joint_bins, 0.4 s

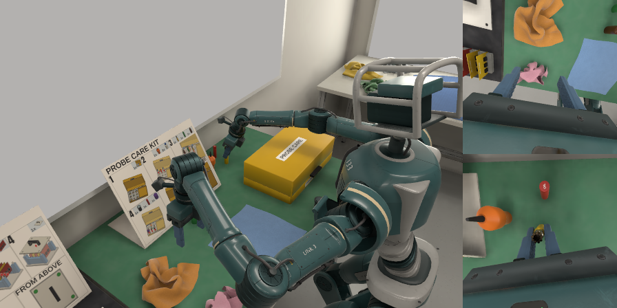R joints 83 12 -86 38 -102 67 -165, 701 -141 852, 33 7 -94, 23 -97 1, 17. L joints 129 80 -106 102 -79 110 -157, 380 441 1048, 1 1 -100, 0 -100 -1, 69. Torso joints 332. Base. Camera -109 931 1753, 49 -67 -56, -81 -59 0

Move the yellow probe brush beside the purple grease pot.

136 133 129 140 129 137 134 33 128 128 128 128 128 128 128 161 128 128 128 128
